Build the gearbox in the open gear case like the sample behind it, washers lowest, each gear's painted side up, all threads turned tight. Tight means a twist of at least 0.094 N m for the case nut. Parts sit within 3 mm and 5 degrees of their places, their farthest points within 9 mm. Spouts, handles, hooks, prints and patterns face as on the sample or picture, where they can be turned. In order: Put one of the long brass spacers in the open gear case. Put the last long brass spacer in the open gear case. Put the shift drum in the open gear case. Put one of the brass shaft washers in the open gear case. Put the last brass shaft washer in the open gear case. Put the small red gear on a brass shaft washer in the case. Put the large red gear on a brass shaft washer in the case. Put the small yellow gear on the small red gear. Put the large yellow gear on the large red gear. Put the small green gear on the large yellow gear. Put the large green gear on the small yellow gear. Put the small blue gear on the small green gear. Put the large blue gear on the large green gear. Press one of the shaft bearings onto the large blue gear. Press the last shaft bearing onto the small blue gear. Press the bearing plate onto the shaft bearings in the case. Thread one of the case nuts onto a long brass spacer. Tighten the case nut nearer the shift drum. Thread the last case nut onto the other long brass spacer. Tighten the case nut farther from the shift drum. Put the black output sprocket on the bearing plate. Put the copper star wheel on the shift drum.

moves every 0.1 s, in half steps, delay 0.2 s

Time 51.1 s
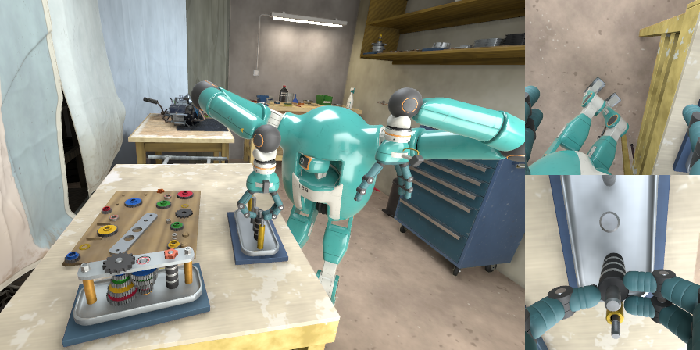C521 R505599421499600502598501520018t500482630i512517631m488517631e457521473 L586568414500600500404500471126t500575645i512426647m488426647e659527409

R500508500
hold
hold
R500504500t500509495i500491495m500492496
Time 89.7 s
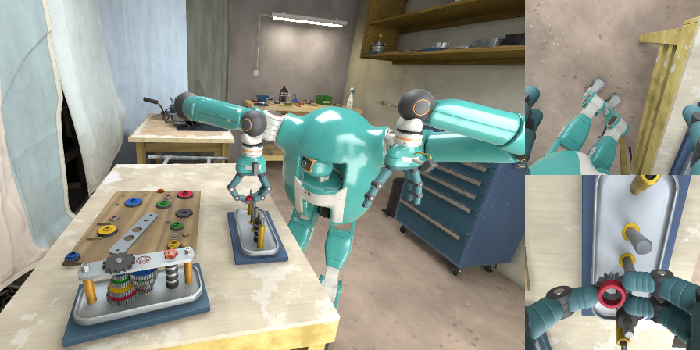C521 R500592435500600500594500534018t500481629i512516631m488516631e442532480 L588569406500600500405500469126t500575645i512426647m488426647e661526402

hold
R500500500
hold
hold
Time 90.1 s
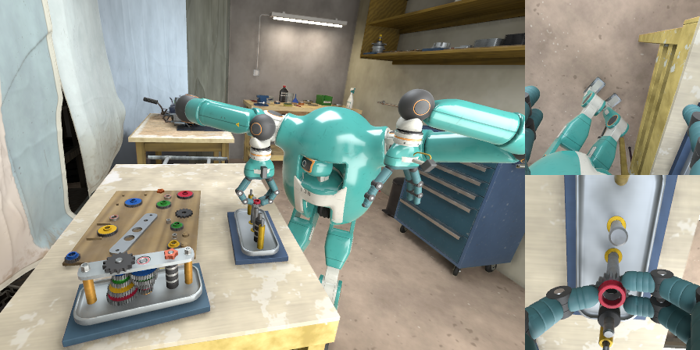C521 R503594434500600500594500534018t500481629i512516631m488516631e442532478 L588568406500600500405500469126t500575645i512426647m488426647e661526402

hold
R500504500500494500500
R500510500500490500500
R502512502
R502514502
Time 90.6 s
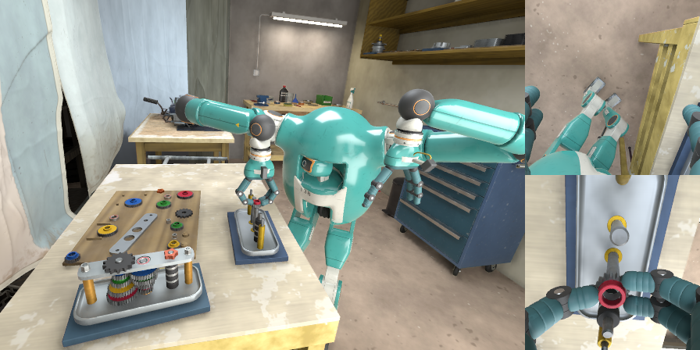C521 R503595434500600500593500538018t500481629i512516631m488516631e442533478 L588568406500600500405500469126t500575645i512426647m488426647e661526402

R500518500
R500524500
R500534498
R500542498e502512494
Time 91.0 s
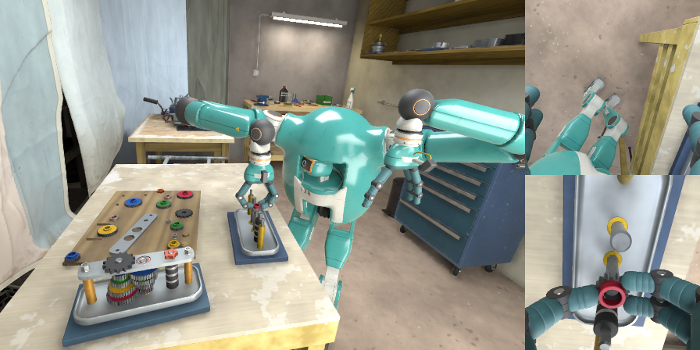C521 R503599435500600500592500538018t500480630i512515631m488516631e442535478 L588568406500600500405500469126t500575645i512426647m488426647e661526402

R500550498e500520494
R500550498e502524492
R500548498
R500538498
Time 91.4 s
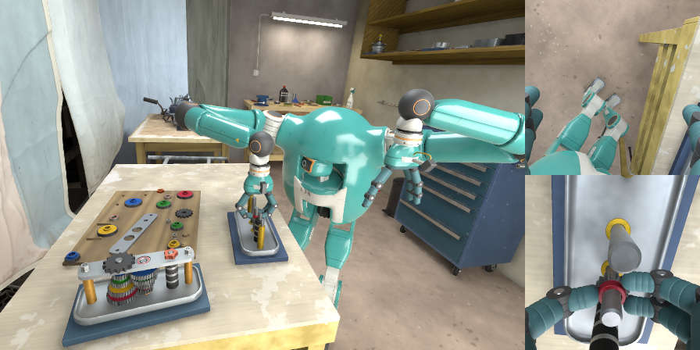C521 R503609435500600500592500539018t500480630i512515631m488516631e442540476 L588569406500600500405500469126t500575645i512426647m488426647e661527402

R500530498
R500520498
R500510498
R500504498500500502500t500509496m500490495
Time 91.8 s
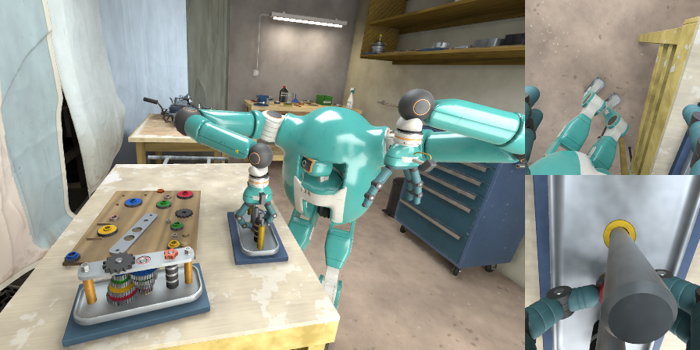C521 R503615435500600500592500539018t500480630i512515631m488516631e442543476 L588568406500600500405500469126t500575645i512426647m488426647e661526402

hold
hold
R500500498
hold
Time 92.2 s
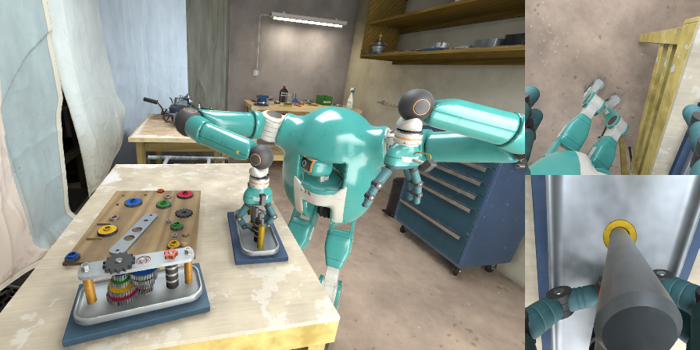C521 R503615435499600500592501539018t500480630i512515631m488516631e442543475 L588568406500600500405500469126t500575645i512426647m488426647e661526402

hold
hold
R500500500
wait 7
Rt500508497i500494497m500493496
Rt500503499i500498499m500497499
Rt500499500i500501500m500501500
Rt500498500i500502500m500502500
Rt500496500i500504500m500504500
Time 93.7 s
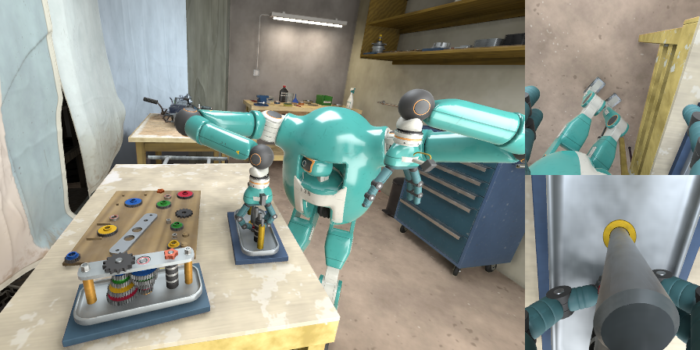C521 R503615435499600500592501539018t500480630i512515631m488516631e442543475 L588568406500600500405500469126t500575645i512426647m488426647e661526402

Rt500496500i500504500m500504500
Rt500499500i500504500m500503500
hold
R500498500
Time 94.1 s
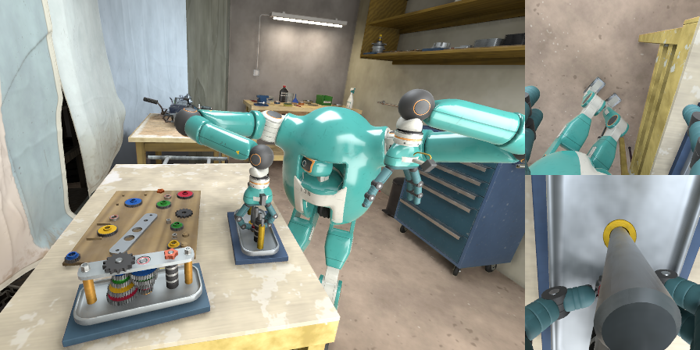C521 R503615435499600500592501539026t500477630i512519631m488520631e442543475 L588568406500600500405500469126t500575645i512426647m488426647e661526402

R500484500
R500466498
R500442498
R500422500
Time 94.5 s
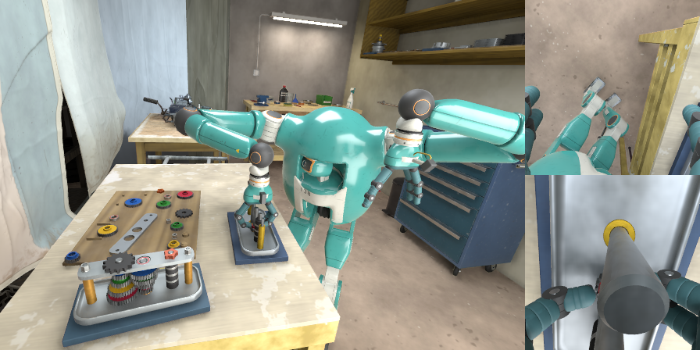C521 R503612435499600500592501539026t500477630i512521631m488521631e442541476 L588568406500600500405500469126t500575645i512426647m488426647e661526402

R498414504
R494418506
R482440516
R465466527500502500500e481476550
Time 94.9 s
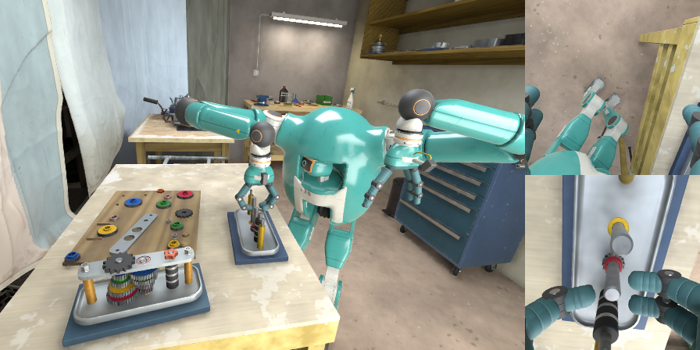C521 R503595435499600500592501539026t500477630i512521631m488521631e442533478 L588568406500600500405500469126t500575645i512426647m488426647e661526402

R447494543500504500500e470486573
R435516557500506500500
R425526564500506500500
R422528566500506500500
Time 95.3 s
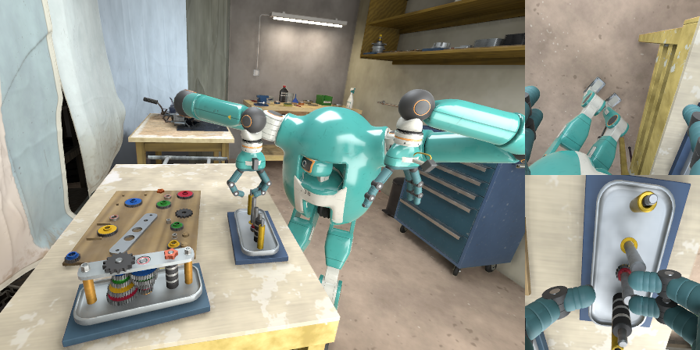C521 R492592444499600499593501536026t500477630i512521631m488521631e437530493 L588568406500600500405500469126t500575645i512426647m488426647e661526402

R420528566502506500500
R420526566502506500500
R420526566500506500500
R420526566500506500500
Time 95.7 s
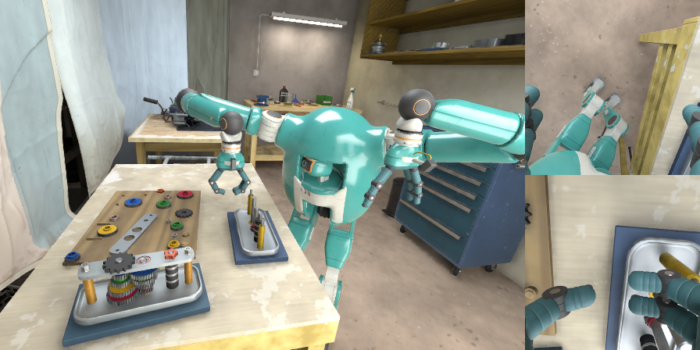C521 R476598458500600500595500532026t500477630i512521631m488521631e433530519 L588568406500600500405500469126t500575645i512426647m488426647e661526402

R422528566
R420526566502506500500
R420526566502506500500
R420526566500506500500e538482575
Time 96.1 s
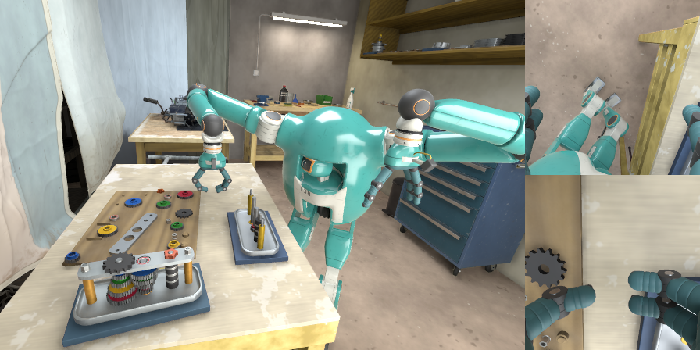C521 R459603473500600500596500528026t500477630i512521631m488521631e439526542 L588568406500600500405500469126t500575645i512426647m488426647e661526402

R420526566500506502500e537486565
R423526564500506502500e533488553
R431524558500504500500
R441522549500504500500
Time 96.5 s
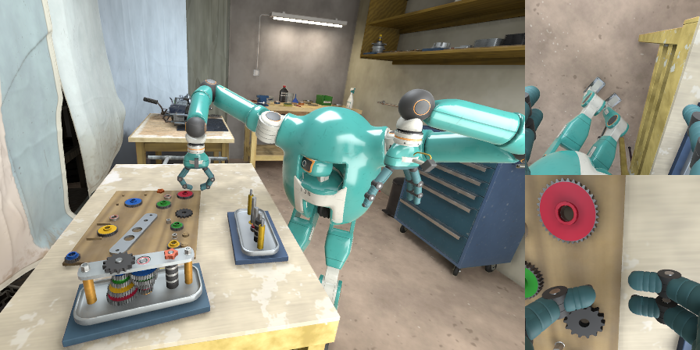C521 R440610489500600500597500523026t500477630i512521631m488521631e447523556 L588568406500600500405500469126t500575645i512426647m488426647e661526402

R457520535
R471518523
R486510512500502500500
hold
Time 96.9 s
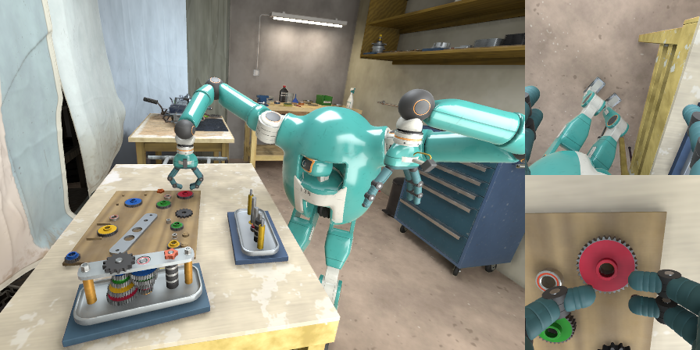C521 R432613495500600500598500522026t500477630i512521631m488521631e450521560 L588568406500600500405500469126t500575645i512426647m488426647e661526402

hold
hold
R502512500
R502526502
R502528502
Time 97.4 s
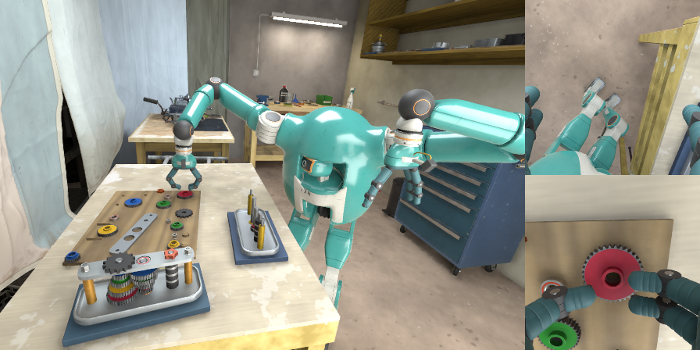C521 R432614496500600500598500521026t500477630i512521631m488521631e449521560 L588568406500600500405500469126t500575645i512426647m488426647e661526402

R500520500
R500510500
R500504500
hold
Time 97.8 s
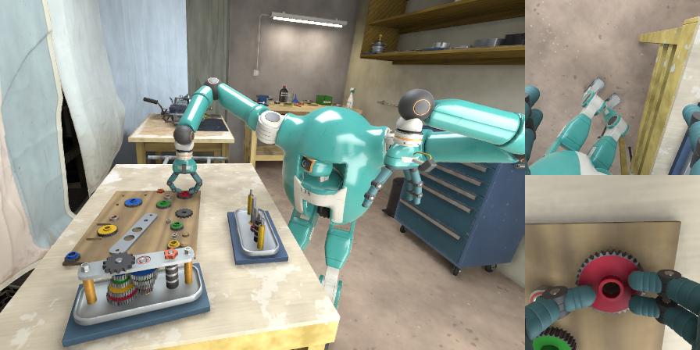C521 R432619496500600500598500521026t500477630i512521631m488521631e448522558 L588568406500600500405500469126t500575645i512426647m488426647e661526402

hold
Rt500507500i500495500m500495500
hold
Ri500495500m500495500
Rt500499500i500495500m500495500
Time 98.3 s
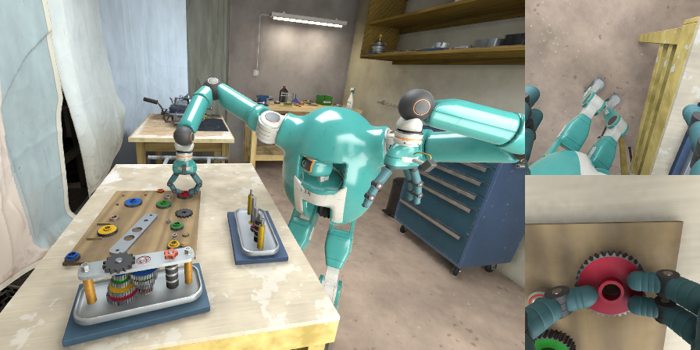C521 R432619496500600500598500521018t500482630i512517631m488518631e448522558 L588568406500600500405500469126t500575645i512426647m488426647e661526402

Ri500498500m500495500
Ri500500499m500495500
Rt500499499m500495499
Rt500503499i500498499m500498499
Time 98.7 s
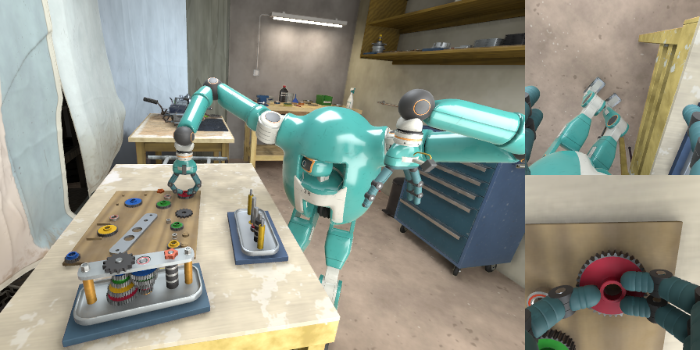C521 R432619496500600500598500521015t500481630i512515631m488512631e448522558 L588568406500600500405500469126t500575645i512426647m488426647e661526402

Rt500507496i500494498m500496497
hold
R500494500t500506497m500496497
R502482498t500508497i500494498m500495497
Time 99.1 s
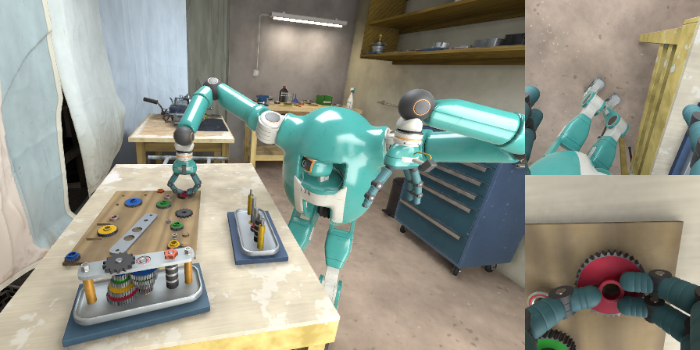C521 R432619496500600500598500521013t500482629i512514630m488511631e448522558 L588568406500600500405500469126t500575645i512426647m488426647e661526402

R510466490t500508496i500492496m500494496
R524452483
R545446469t500509495i500491495e502504504
R567450452500498500500t500510494i500490494m500493496e488512488
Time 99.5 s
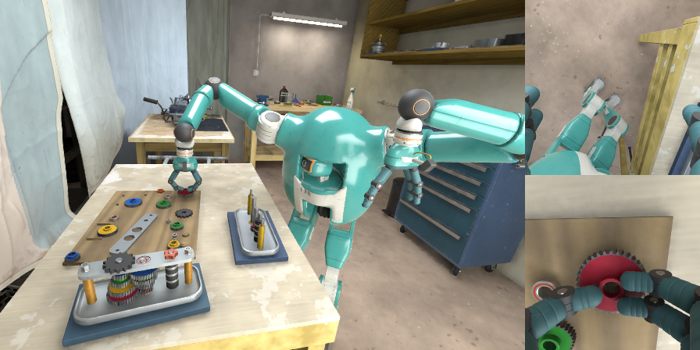C521 R434613494500600500598500521012t500483630i512514631m488511630e449521560 L588568406500600500405500469126t500575645i512426647m488426647e661526402

R579458442t500511493i500489493m500492495
R585464438500498500500t500512493i500488493m500491495
R587468436t500513493i500487493m500490495
R587468436
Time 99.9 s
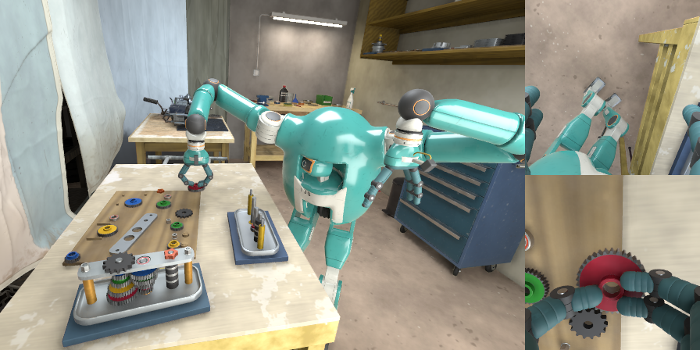C521 R452603481500600500597500522012t500483630i512514631m488511630e445523554 L588568406500600500405500469126t500575645i512426647m488426647e661527402

R587468438500498498500
R587468438
R587468438
R587466436500498500500e479510373
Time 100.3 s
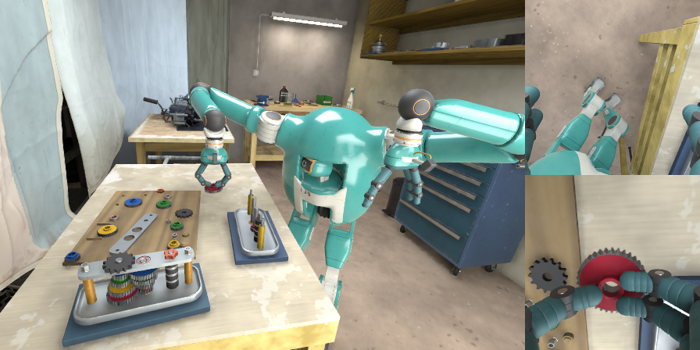C521 R469597469500600500597500523012t500483630i512514631m488510631e436527536 L588568406500600500405500469126t500575645i512426647m488426647e661527402

R587466436
R585468436
R581474442
R573478448500498498500
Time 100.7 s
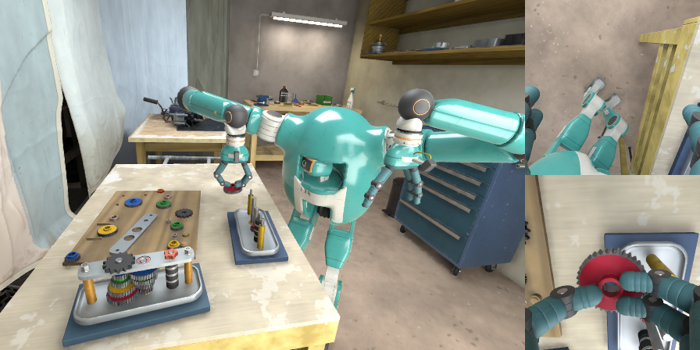C521 R489589453499600500597501524012t500483630i512514631m488510631e434529507 L588569406500600500405500469126t500575645i512426647m488426647e661526402

R557490459
R539504473
R520510484
Rt500514491i500487492m500491496
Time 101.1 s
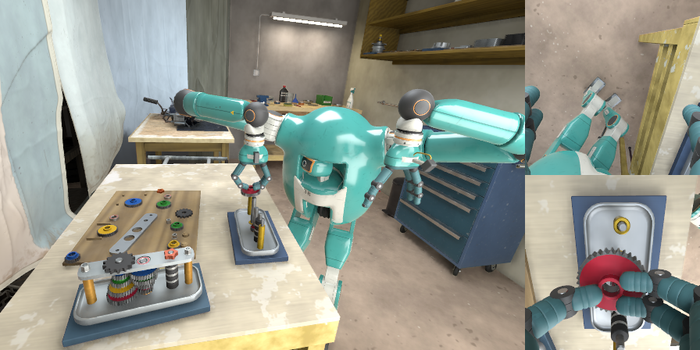C521 R500588446500600500597500525012t500483631i512514631m488510631e438530488 L588568406500600500405500469126t500575645i512426647m488426647e661526402

hold
hold
R502500500496504504500e504488498
R504502498492510508500
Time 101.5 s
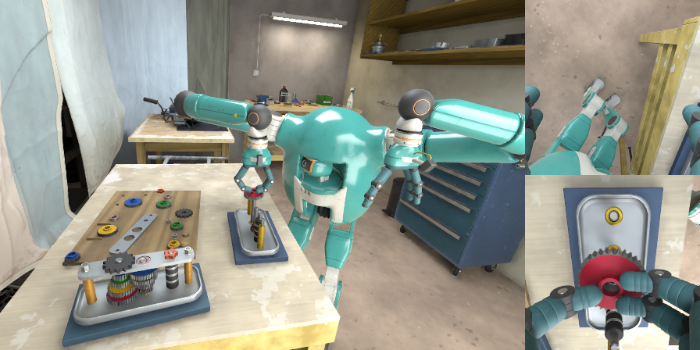C521 R500589445500600500597500525012t500483630i512514631m488510631e439531487 L588568406500600500405500469126t500575645i512426647m488426647e661526402

R504502498490512512500
R504504500490510512500
R502506500
R500512500498502502500
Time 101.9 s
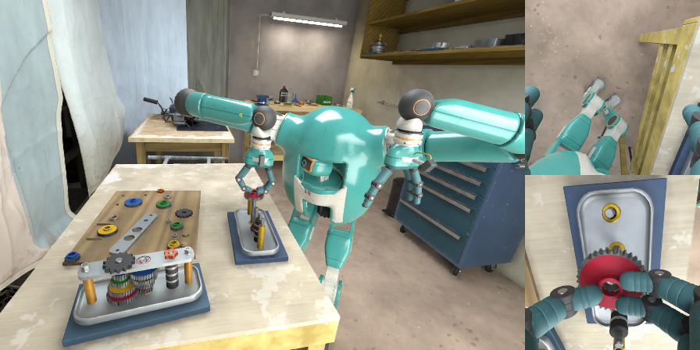C521 R501590445492600494598509518012t500483630i512514631m488510631e440529485 L588569406500600500405500469126t500575645i512426647m488426647e661526402

R500518500
R502526502
R500538500
R500548500
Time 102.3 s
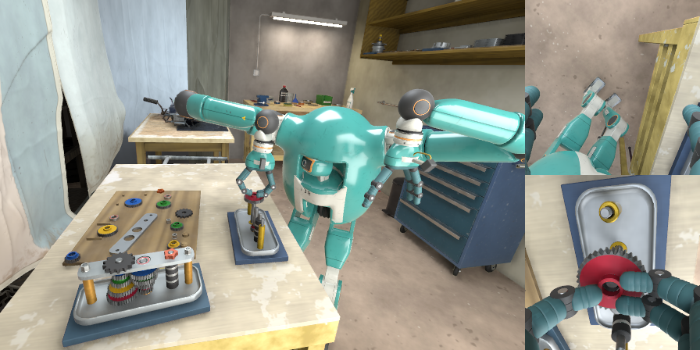C521 R501594445491599493598510517012t500483630i512514631m488510631e440531484 L588568406500600500405500469126t500575645i512426647m488426647e661526402

R500556500
R500560500
R500554502
R500544502
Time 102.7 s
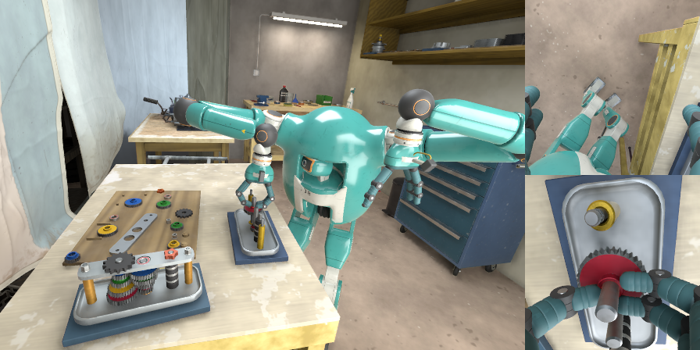C521 R501606445491599493598510517011t500483630i512514631m488509631e440538482 L588568406500600500405500469126t500575645i512426647m488426647e661526402

R500532502
R500522500
R500510500
hold
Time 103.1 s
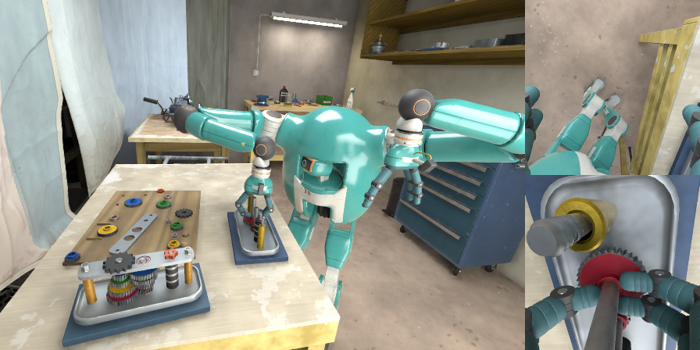C521 R501613445491599493598510517011t500483630i512514631m488509631e439542481 L588568406500600500405500469126t500575645i512426647m488426647e661526402

hold
Rt500510494i500489494m500495497
Rt500504498i500496498m500498499
R500500500t500499500i500501500m500501500
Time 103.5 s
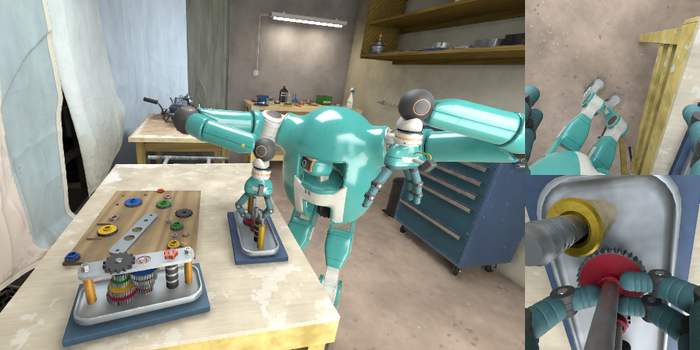C521 R501613445491599493598510517011t500483630i512514631m488509631e439543481 L588568406500600500405500469126t500575645i512426647m488426647e661526402

R500496500t500498500i500502500m500502500
R500482500t500496500i500504500m500504500
R500464500t500495500i500505500m500505500e502470504
R500442502t500490500i500511500m500515500
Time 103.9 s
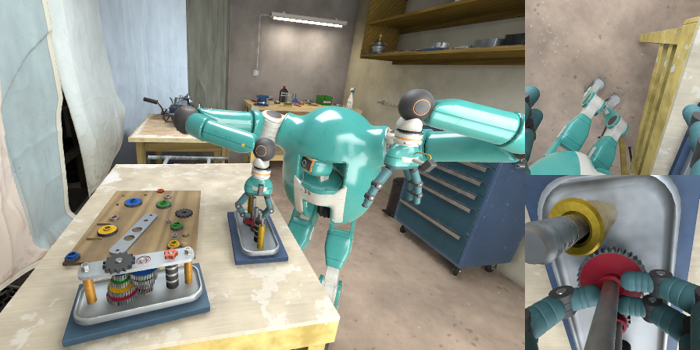C521 R501612445491599493598510517015t500481630i512516631m488511631e439542481 L588569406500600500405500469126t500575645i512426647m488426647e661526402

R500424500t500491501i500511500m500516500
R500414500t500494500
R496416498500502500500m500506499
R486436492502508500500
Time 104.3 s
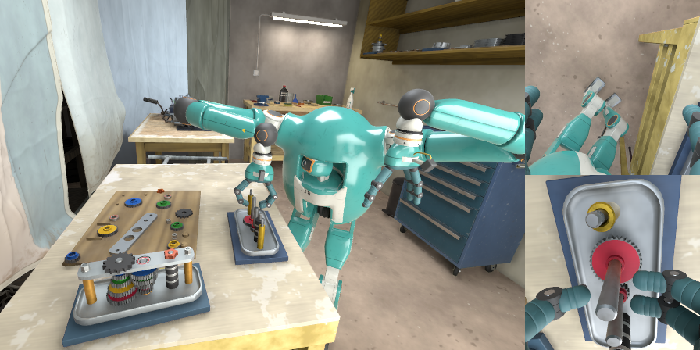C521 R501597445491599493598510517038t500471631i512527631m488526631e440532483 L588568406500600500405500469126t500575645i512426647m488426647e661526402

R472462483502516498500t500500499
R455494473502526498500
R441518463502534498500
R427532456502540496500
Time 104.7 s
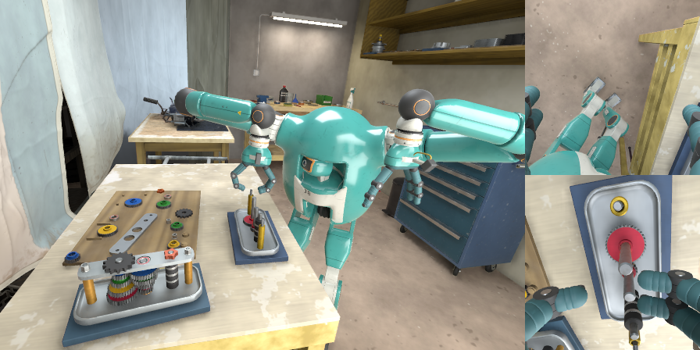C521 R495588442492600495599509506040t500471629i512528631m488528630e439529488 L588568406500600500405500469126t500575645i512426647m488426647e661526402

R419538452500544496500e487516524
R417540450500546496500
R417540448500546496500
R417540450500546496500
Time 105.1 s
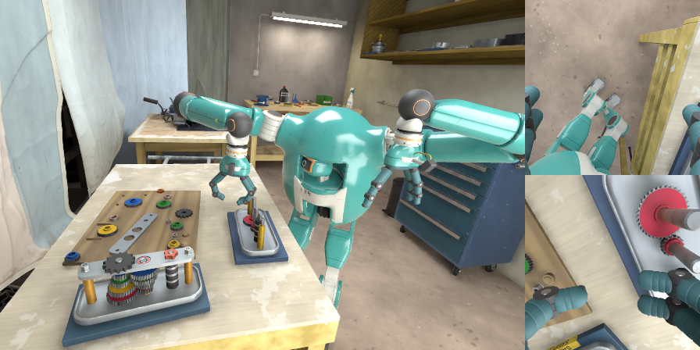C521 R479596432494600499596506474040t500471629i512528631m488528630e436533492 L588569406500600500405500469126t500575645i512426647m488426647e661526402

R417540450500546496500
R417540450498546496500
R419540452498546496500
R429534456498540496500
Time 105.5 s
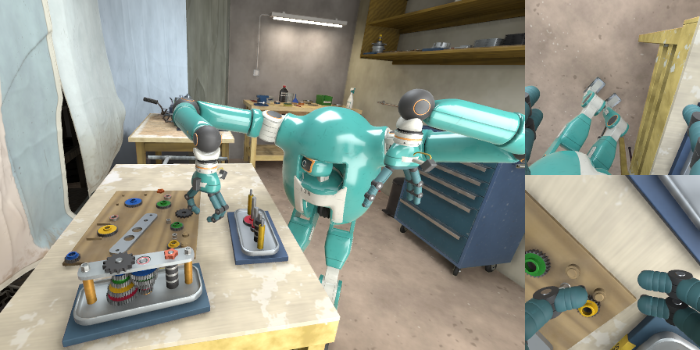C521 R461604421497600501582503443040t500471629i512528631m488528630e436538490 L588568406500600500405500469126t500575645i512426647m488426647e661526402

R441528463498534496500e506510480
R457520473498524498500e504508488
R470514481498516500500e504506488
R484508492e502504492
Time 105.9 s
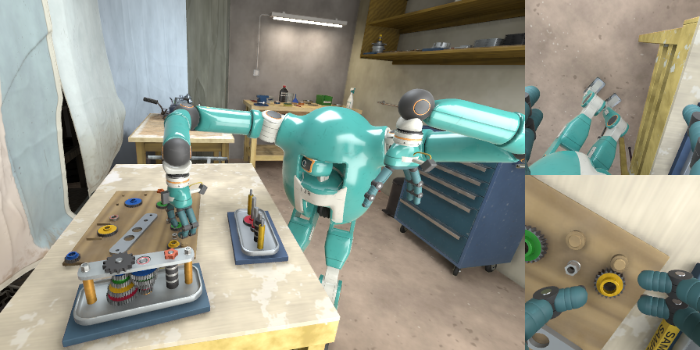C521 R448611414500600501565500424040t500471629i512528631m488528630e437542487 L588568406500600500405500469126t500575645i512426647m488426647e661526402

R494500496
hold
hold
R500500500500502500500
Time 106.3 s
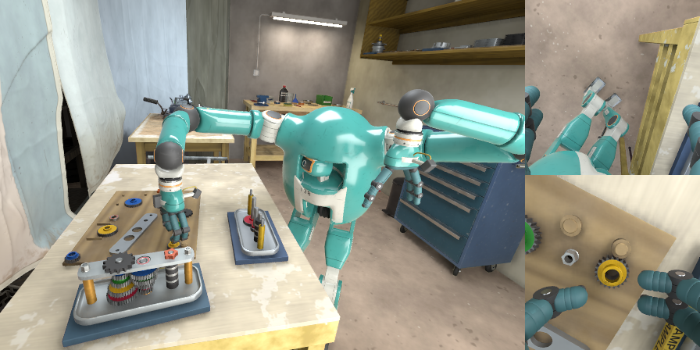C521 R446612413500600500562500422040t500471629i512528631m488528630e437542486 L588568406500600500405500469126t500575645i512426647m488426647e661526402

R500500500
R502508500500496500500
R502520502500490500500
R502530502500490500500
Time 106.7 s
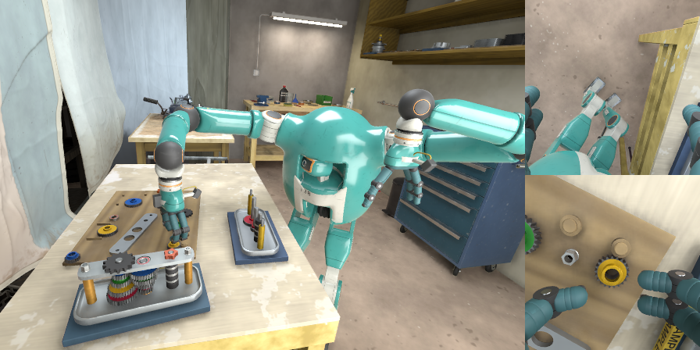C521 R446612413500600500563500422040t500471629i512528631m488528630e437542486 L588568406500600500405500469126t500575645i512426647m488426647e661526402

R500534502
R500530500
R500526500
R500518500
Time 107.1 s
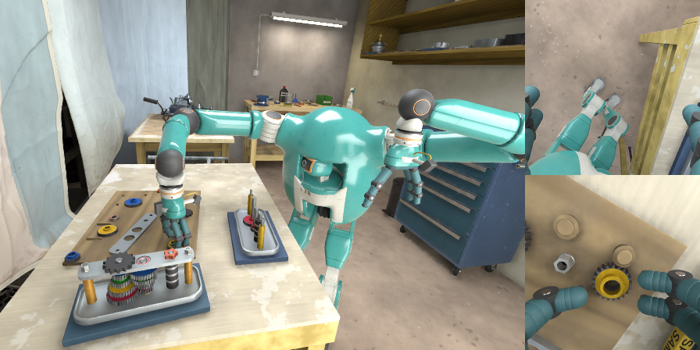C521 R446619413500600500566500425040t500471629i512528631m488528630e437545486 L588568406500600500405500469126t500575645i512426647m488426647e661526402

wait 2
R500500500
hold
Rt500505500i500494499m500495500
hold
Rm500495500
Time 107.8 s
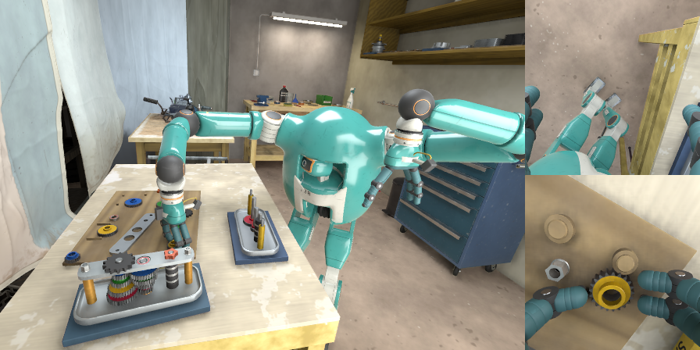C521 R446621413500600500566500425040t500471629i512528631m488528630e437546485 L588568406500600500405500469126t500575645i512426647m488426647e661526402

Rt500502500i500495500m500495500
Rt500502500i500495500m500495500
Rt500502500i500495500m500495500
Rt500499500i500501500m500498500
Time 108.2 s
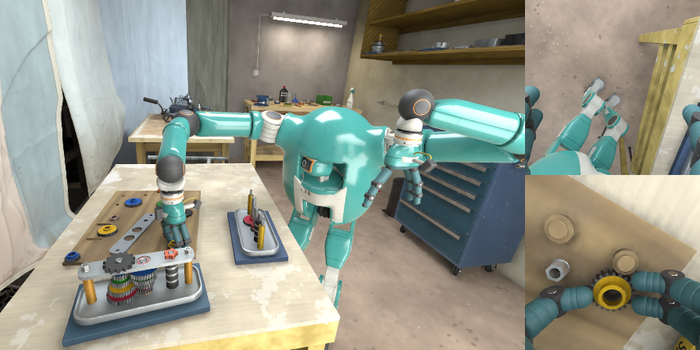C521 R446621413500600500566500425029t500476629i512522630m488522630e437546485 L588568406500600500405500469126t500575645i512426647m488426647e661526402

Rt500502499i500498499m500498499
Rt500506496i500495497m500495497
Rt500506497
R500494502i500494498
R500482502i500495498
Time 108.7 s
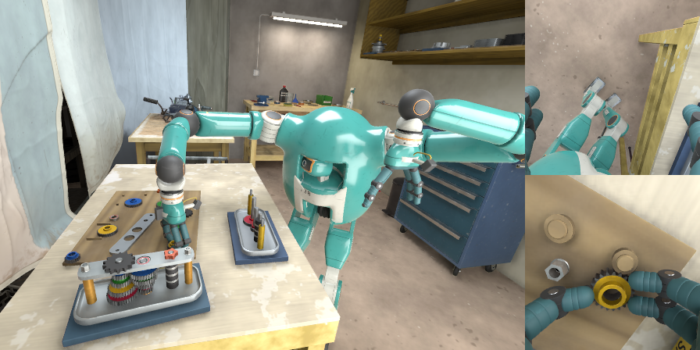C521 R446621413500600500566500425026t500477629i512520630m488520630e437546485 L588568406500600500405500469126t500575645i512426647m488426647e661526402

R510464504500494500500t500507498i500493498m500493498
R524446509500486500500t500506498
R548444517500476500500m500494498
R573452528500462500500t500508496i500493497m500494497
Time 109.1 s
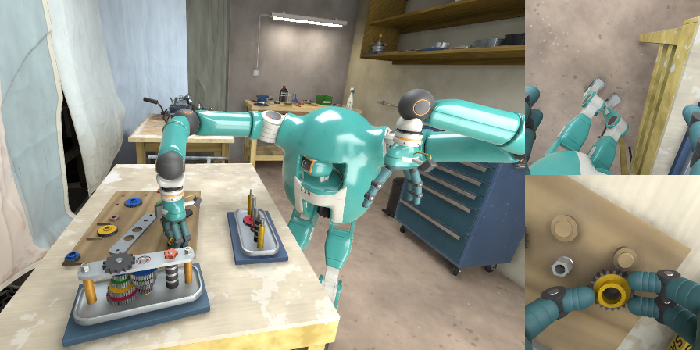C521 R448614414500600500569500428026t500476630i512520631m488519631e437544487 L588568406500600500405500469126t500575645i512426647m488426647e661526402

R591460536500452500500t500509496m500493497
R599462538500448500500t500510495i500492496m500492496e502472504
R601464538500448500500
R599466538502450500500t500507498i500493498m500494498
